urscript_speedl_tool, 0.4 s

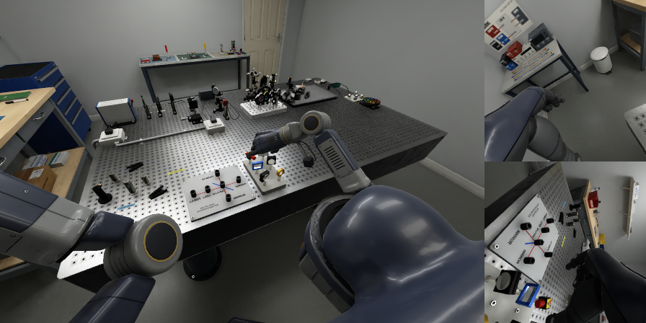R 70 428 520, -14 81 57, -97 -1 -22, 56, tips 15 -2 124, 15 95 126, 6 44 75, -10 40 67, -21 39 60. L -438 273 78, 2 100 7, 86 -5 50, 96, tips 15 12 123, 21 -106 124, 4 -106 125, -13 -107 122, -28 -104 102. Base. Head -36 42. Camera 608, 0 67 74, 100 0 0

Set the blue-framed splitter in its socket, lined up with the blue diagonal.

speedl(in_tool([-0.001, -0.010, 0.004, -0.03, -0.09, -0.04]), a=5) # right
rq_move(104) # right
set_thumb([0.000, 0.000, 0.000]) # right
set_index([0.000, 0.000, 0.000]) # right
set_middle([0.000, 0.000, 0.000]) # right
set_ring([0.000, 0.000, 0.000]) # right
set_little([0.000, 0.000, 0.000]) # right
speedl(in_tool([0.000, 0.000, 0.000, 0.00, 0.00, 0.00]), a=5) # left
rq_move(0) # left
set_thumb([0.000, 0.000, 0.000]) # left
set_index([0.000, 0.000, 0.000]) # left
set_middle([0.000, 0.000, 0.000]) # left
set_ring([0.000, 0.000, 0.000]) # left
set_little([0.000, 0.000, 0.000]) # left
set_base([0.000, 0.000, 0.000])
set_head([0.00, 0.00])
